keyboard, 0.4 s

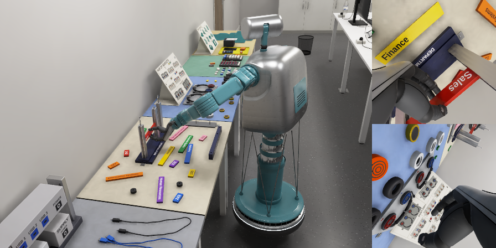R 260 873 2385, -65 32 69, -72 1 -69, 27, tips 15 17 124, 15 76 125, 7 44 74. L -247 891 1593, -97 1 24, 0 -100 1, 22, tips 15 -26 124, 21 -62 125, 4 -63 125. Base. Camera 1005, -3 47 88, 100 6 0

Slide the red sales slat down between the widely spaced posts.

R> x1 L> f21 x15
